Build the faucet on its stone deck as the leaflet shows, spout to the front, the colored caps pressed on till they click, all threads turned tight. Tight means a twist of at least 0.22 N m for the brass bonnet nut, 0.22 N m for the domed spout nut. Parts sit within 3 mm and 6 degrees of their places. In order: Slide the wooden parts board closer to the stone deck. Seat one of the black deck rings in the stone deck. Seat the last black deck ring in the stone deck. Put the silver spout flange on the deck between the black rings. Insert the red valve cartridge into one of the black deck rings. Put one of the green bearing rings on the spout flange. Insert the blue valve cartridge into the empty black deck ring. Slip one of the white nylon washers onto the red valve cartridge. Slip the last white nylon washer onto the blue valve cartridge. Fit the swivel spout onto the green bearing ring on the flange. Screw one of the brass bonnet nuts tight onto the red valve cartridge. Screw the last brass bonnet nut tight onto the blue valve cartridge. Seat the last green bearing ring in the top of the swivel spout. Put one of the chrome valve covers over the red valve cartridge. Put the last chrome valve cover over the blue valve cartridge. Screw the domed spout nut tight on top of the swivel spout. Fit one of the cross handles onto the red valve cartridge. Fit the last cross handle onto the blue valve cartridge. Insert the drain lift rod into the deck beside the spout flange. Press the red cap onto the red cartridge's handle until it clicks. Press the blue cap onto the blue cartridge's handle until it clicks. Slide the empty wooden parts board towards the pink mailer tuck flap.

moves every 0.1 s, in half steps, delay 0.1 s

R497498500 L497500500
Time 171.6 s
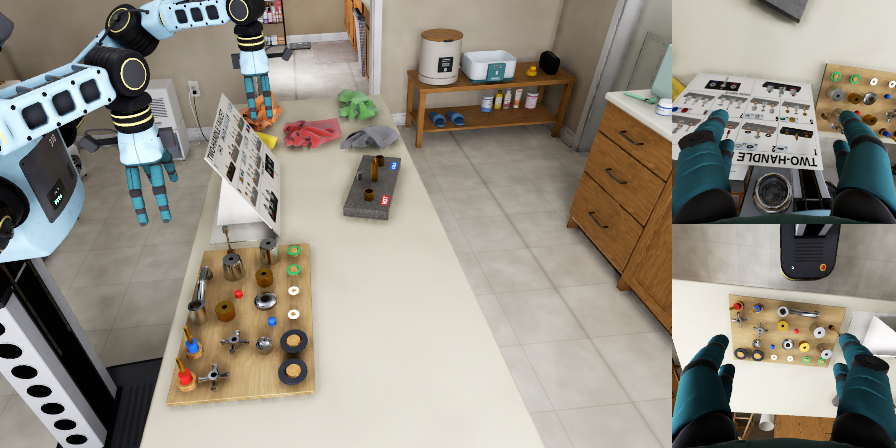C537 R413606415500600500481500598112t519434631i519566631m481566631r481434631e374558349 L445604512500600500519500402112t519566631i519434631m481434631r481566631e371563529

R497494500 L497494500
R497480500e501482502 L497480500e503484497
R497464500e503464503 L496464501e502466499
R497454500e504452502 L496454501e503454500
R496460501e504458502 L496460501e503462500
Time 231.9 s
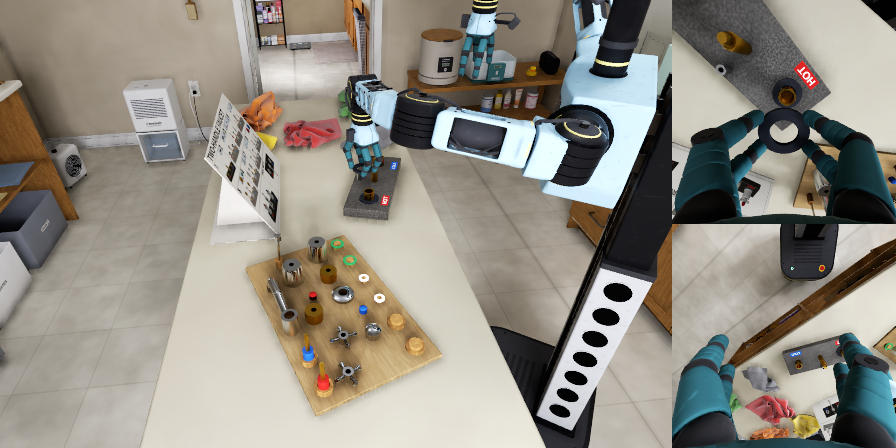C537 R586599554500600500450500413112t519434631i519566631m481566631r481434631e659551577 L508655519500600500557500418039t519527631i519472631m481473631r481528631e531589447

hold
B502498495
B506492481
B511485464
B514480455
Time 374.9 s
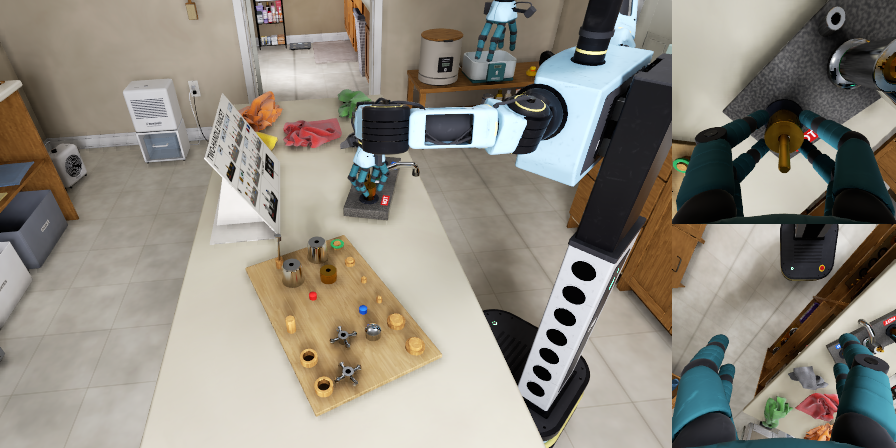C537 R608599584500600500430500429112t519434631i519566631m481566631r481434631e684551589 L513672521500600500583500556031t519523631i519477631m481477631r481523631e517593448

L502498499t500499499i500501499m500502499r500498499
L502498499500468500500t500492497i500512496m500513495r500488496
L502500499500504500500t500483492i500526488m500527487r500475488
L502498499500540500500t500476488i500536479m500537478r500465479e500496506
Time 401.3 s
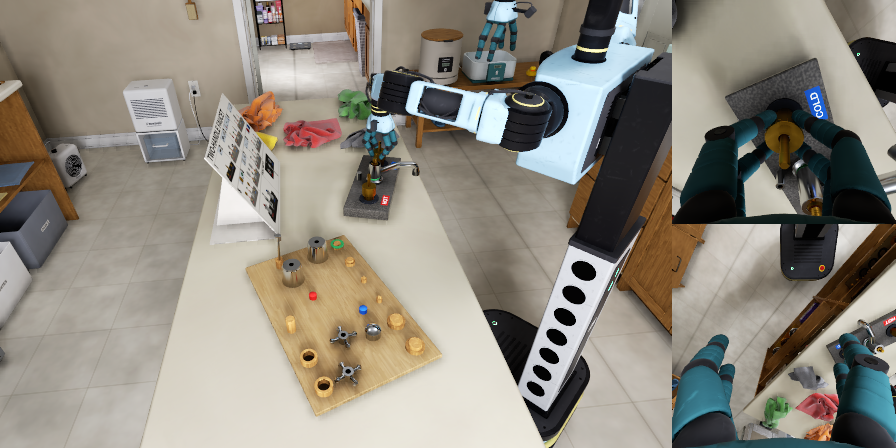C537 R608599585500600500430500429112t519434631i519566631m481566631r481434631e684551589 L524671570500600500575500434015t519515631i519485631m481484630r481517630e529595497

L500500497500644500500i502518492m502518492r502481492
L500500497498644501500i502518492m502518492r502481492
L500500497498644501500i502518492m502518492r502481492
L500500497500644500500i503518492m502518492r502481492e500506503
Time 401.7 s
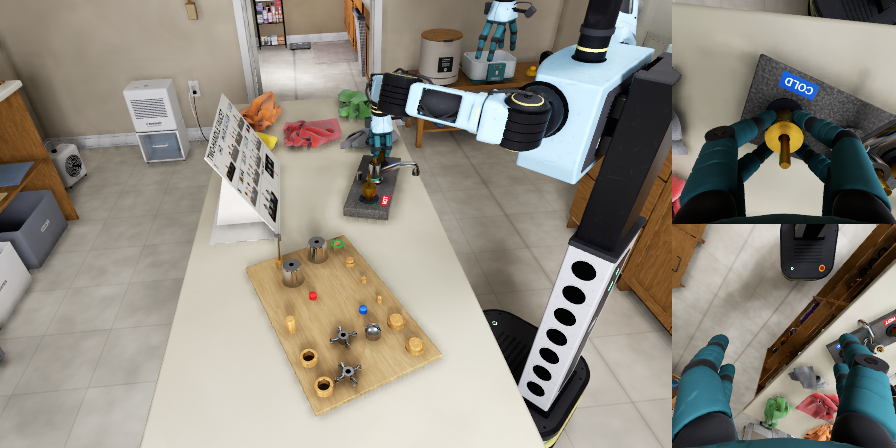C537 R608599585500600500430500429112t519434631i519566631m481566631r481434631e684551589 L524671570500600500507500400015t519515631i519485631m481484630r481517630e529596496

L500500497500644500500i503518492m503518492r502481492
L500500497500646500500i503518492m503518492r503481492
L500500497500646500500i503518492m503518492r503481492
L500500497500644500500i503518492m503518492r503481492e500506497
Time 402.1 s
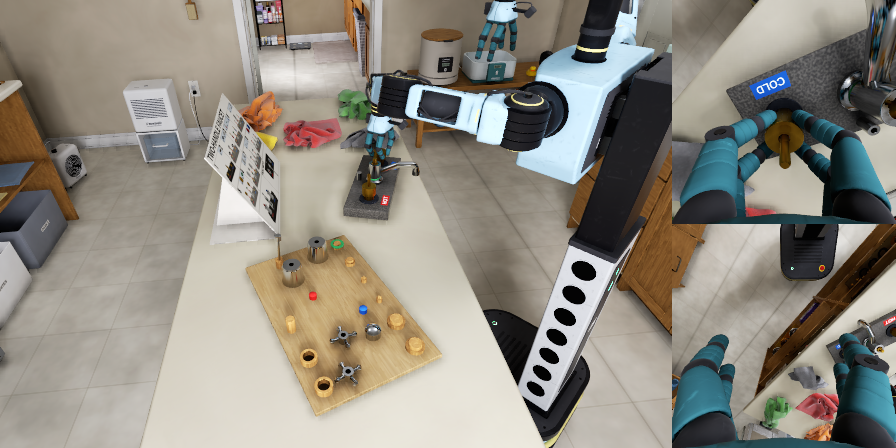C537 R608599585500600500430500429112t519434631i519566631m481566631r481434631e684551589 L524671570500600500434500424015t519515631i519485631m481484630r481517630e528597496

L500500497500644500500i503518492m503518492r503481492
L500500497500644500500i503518492m503518492r503481492
L500500497500644500500i503518492m503518492r503481492e501506502
L500500497500644500500i503518492m503518492r503481492
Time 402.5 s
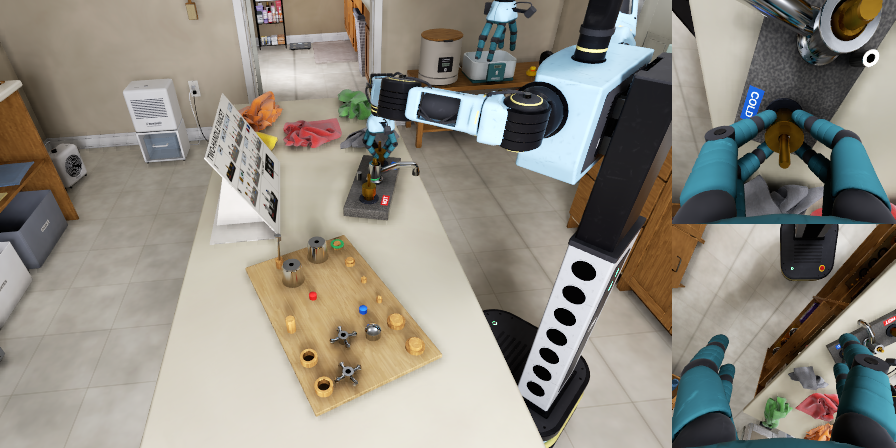C537 R608599585500600500430500429112t519434631i519566631m481566631r481434631e684551589 L524671570500600500401500483015t519515631i519485631m481484630r481517630e528598496

L500500497500644500500i503518492m503518492r503481492
L500500497500644500500i503518492m503518492r503481492e501506502
L500500497500644500500i503518492m503518492r503481492
L500500497500638500500i503518492m503518492r503481492
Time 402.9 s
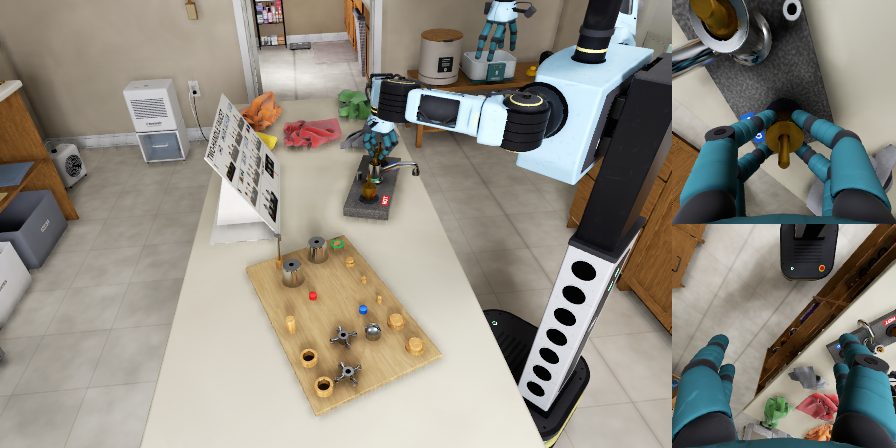C537 R608599585500600500430500429112t519434631i519566631m481566631r481434631e684551589 L524671570500600499418500558015t519515631i519485631m481484630r481517630e528599496

L500500497500602500500i503518492m503518492r503481492e502500499
Li503518492m503518492r503481492
Li503518492m503518492r503481492
Li503518492m503518492r503481492
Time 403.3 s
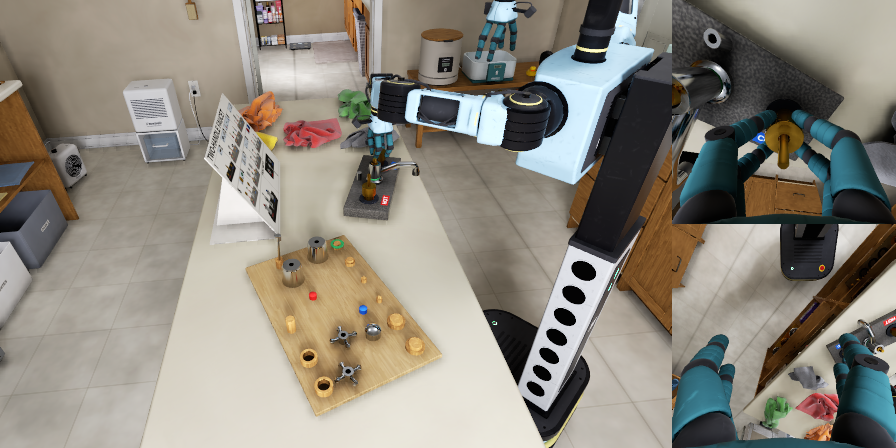C537 R608599585500600500430500429112t519434631i519566631m481566631r481434631e684551589 L524671570500600500476500597015t519515631i519485631m481484630r481517630e528599496

Li503518492m503518492r503481492
Li503518492m503518492r503481492
Lt499495499i502509497m502509497r502490497
L500500497500498500500t500499500i500499500m500499500r500499500
L500500497500492500500t500502500i500498500m500498500r500502500
L502500499500482500500t500504500i500496500m500496500r500504500
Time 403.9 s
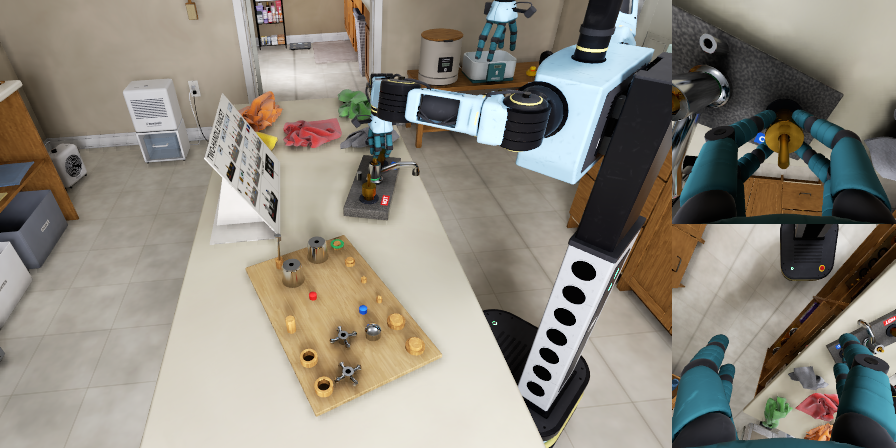C537 R608599585500600500430500429112t519434631i519566631m481566631r481434631e684551589 L524671570500600500478500598016t519516631i519484631m481483631r481518631e528599496

L500500497502456499500t500507500i500494500m500495500r500506500
L502500499502416499500t499507500i500493500m500494500r500507500
L500498497500380500500i500495500m500497500r500504500e503498503
L502498499500360500500t500501500i500498500r500501500
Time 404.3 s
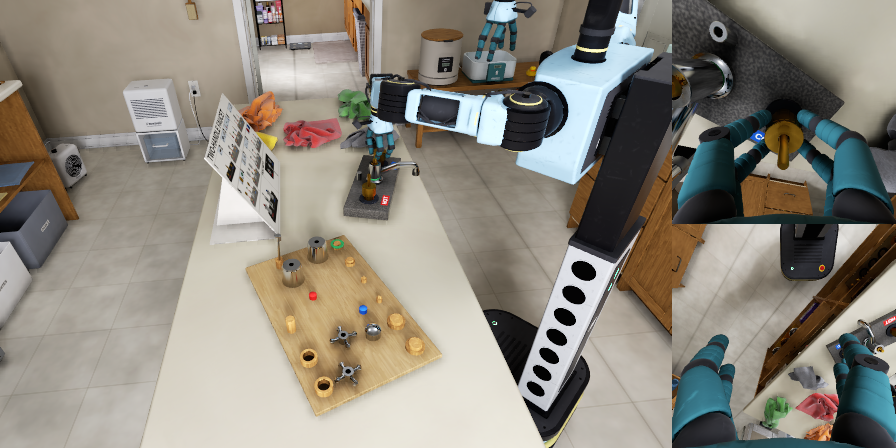C537 R608599585500600500430500429112t519434631i519566631m481566631r481434631e684551589 L524672570500600500459500591028t519522631i519478631m481478631r481523631e528599495

L502498499500352500500r500499500
L502498499500348500500t500499500e504492505
L502500499500348500500
L500498497500346500500
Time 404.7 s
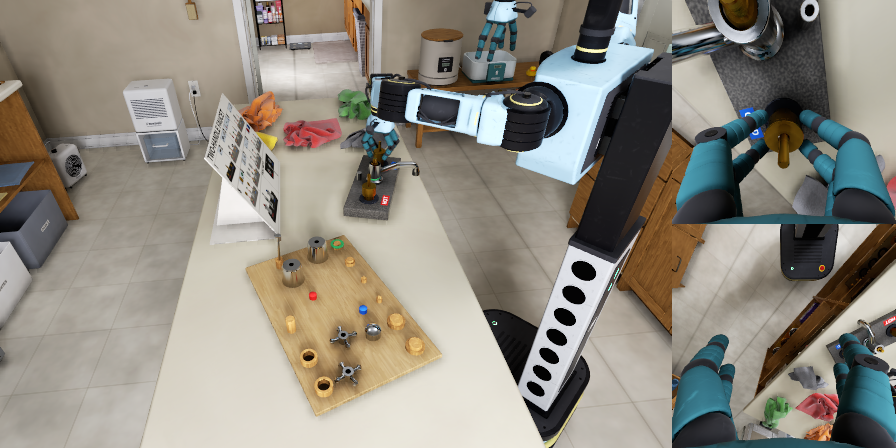C537 R608599585500600500430500429112t519434631i519566631m481566631r481434631e684551589 L524672570500600500407500537032t519524631i519476631m481476631r481524631e528599496

L502500496500346500500
L502498496500346500500e502494506
L500500497500348500500
L500498497500348500500
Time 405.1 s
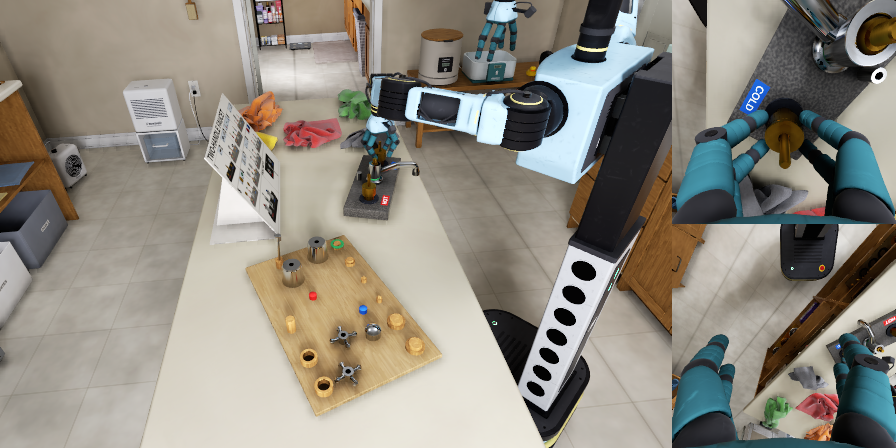C537 R608599585500600500430500429112t519434631i519566631m481566631r481434631e684550589 L524672570500600500410500455032t518524631i519476631m481476631r481524631e528598496

L500498497500348500500e501494504
L500498497500348500500
L502498499500348500500
L502498499501346502500e501494504
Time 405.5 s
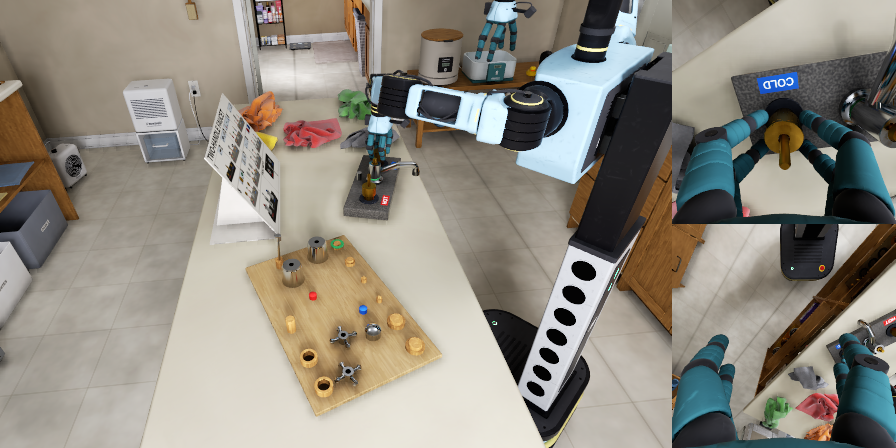C537 R608599585500600500430500429112t519434631i519566631m481566631r481434631e684551589 L524672570500600500472500404032t518524631i519476631m481476631r481524631e529596496

L502500499501346502500
Re497498503 L500500497501346502500e504490505
L502500496500348500500
L500498497502348499500
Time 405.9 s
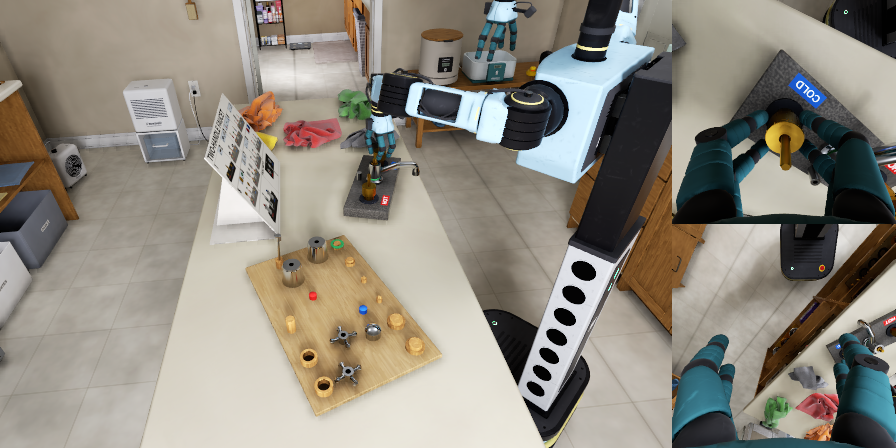C537 R608599585500600500430500429112t519434631i519566631m481566631r481434631e684550589 L524672571500600500553500415032t518524631i519476631m481476631r481524631e529595497

L500498497502348499500e504490505
L500498497500348500500
L500498497500348500500
L502498496500346500500
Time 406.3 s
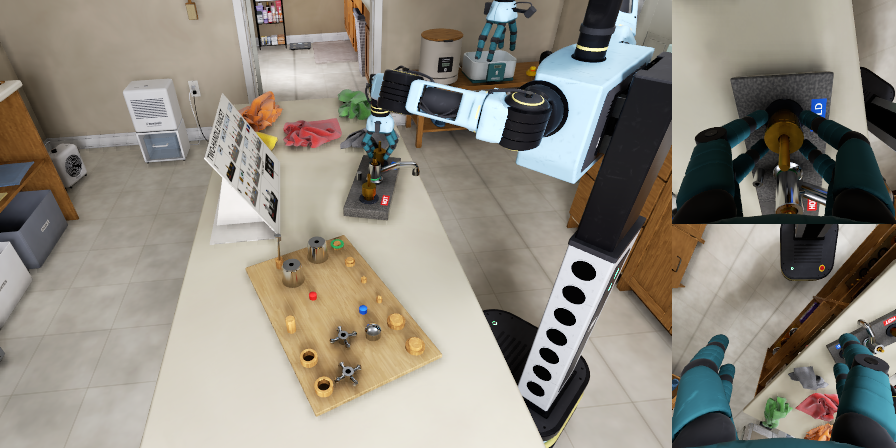C537 R608599585500600500430500429112t519434631i519566631m481566631r481434631e684550589 L524672571500600500598500481032t518524631i519476631m481476631r481524631e529594497

L500498497501346502500t500495500i500505500m500504500r500496500e504492505
L500498497501346502500
L500498497500374500500t500495500i500505500m500504500r500496500
L503498497500420500500t500496500i500505500m500504500r500496500
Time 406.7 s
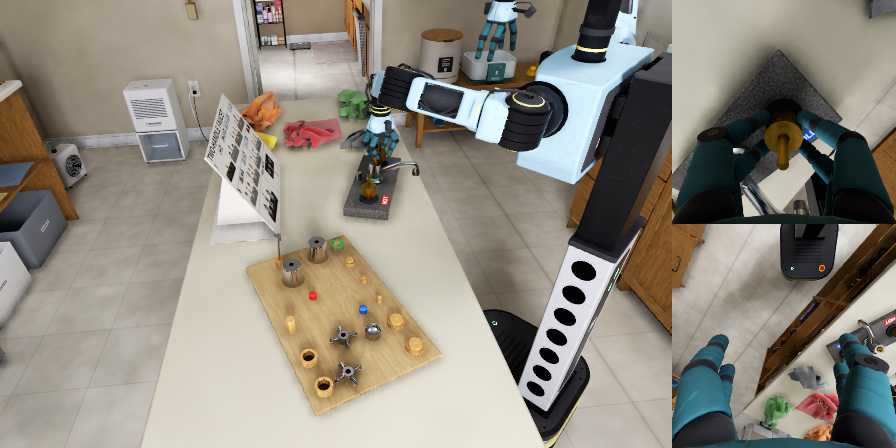C537 R608599585500600500430500429112t519434631i519566631m481566631r481434631e684551589 L524672570500600500580500560025t518520631i519479631m481479631r481522631e529592497

L500500497500468500500t500496499i500506499m500506499r500494499
L500500497500502500500t500486494i500520491m500520492r500480492
L500500497500540500500t500478489i500532482m500532483r500468483e504498505
L500498497500584500500t500480490i500529484m500529484r500472485
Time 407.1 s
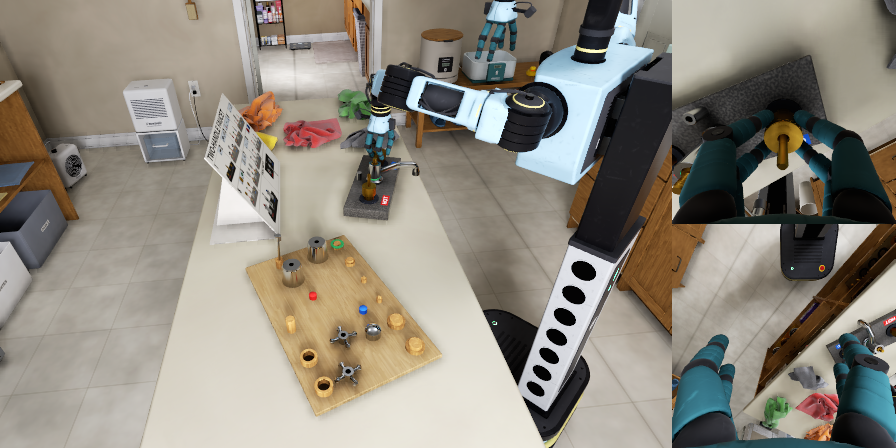C537 R608599585500600500430500429112t519434631i519566631m481566631r481434631e684551589 L524672570500600500556500583020t518518631i519482631m481481631r481518631e530592497

L500498497500620500500t500484492i500525487m500525487r500476488
L502496499500640500500t499485494i500523489m500523489r500478490
L502496499500648500500t499482492i500528485m500527486r500473486e499514498
L502496499500652500500t499480490i500532481m500531482r500470482
